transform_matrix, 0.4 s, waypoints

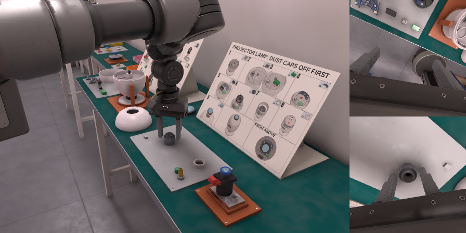R 530 -75 856, 0 1 -100, -56 83 0, 47. L 530 482 1053, 0 0 -100, 0 -100 0, 110. Camera 47 -710 1315, 56 70 -45, 77 -63 -2
right matrix: -0.830 -0.558 0.002 0.530 -0.558 0.830 0.005 -0.075 -0.005 0.003 -1.000 0.856; gripper: 0.047
left matrix: 1.000 0.000 -0.001 0.530 0.000 -1.000 0.000 0.482 -0.001 0.000 -1.000 1.053; gripper: 0.110

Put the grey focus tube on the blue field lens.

right matrix: -0.830 -0.558 0.003 0.529 -0.558 0.830 0.006 -0.074 -0.006 0.003 -1.000 0.848
left matrix: 1.000 0.000 -0.001 0.529 0.000 -1.000 0.000 0.482 -0.001 0.000 -1.000 1.053
